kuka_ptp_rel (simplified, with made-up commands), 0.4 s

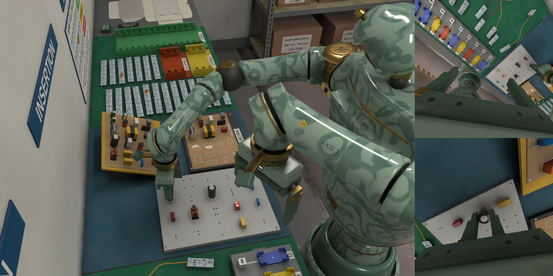R joints 90 22 -95 65 113 -93 85, 602 -156 38, 1 0 -100, -22 -97 0, 25. L joints 148 36 -113 104 162 -108 125, 437 165 359, 0 0 -100, 50 -87 0, 110. Torso joints 277. Base. Camera 627 589 931, -14 -72 -68, -98 20 -1

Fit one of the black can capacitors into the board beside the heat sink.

R: PTP_REL {A1 0.22, A2 0.31, A3 0.23, A4 0.49, A5 0.26, A6 -0.10, A7 0.09}
R: GRIP(0.1)
